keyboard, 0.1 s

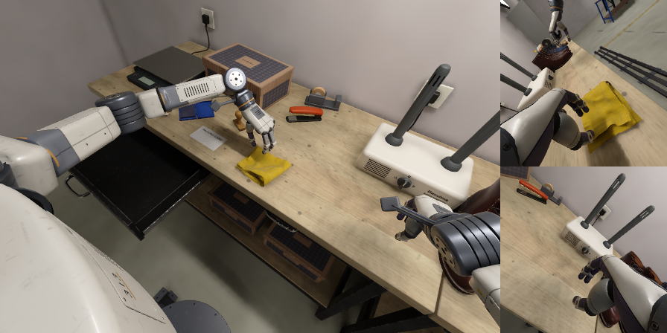R 361 477 227, 4 100 8, 55 -9 83, 34, tips 15 22 125, 24 71 125, 6 71 125, -10 40 66, -21 39 60. L 50 554 548, 10 99 -8, -76 13 64, 35, tips 14 -22 124, 24 -71 125, 6 -71 125, -10 -41 66, -21 -39 59. Base. Camera 1510, 2 77 64, 100 -3 0

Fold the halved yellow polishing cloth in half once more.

R> x1 L> a1 r2 s9 i2 j2 x1
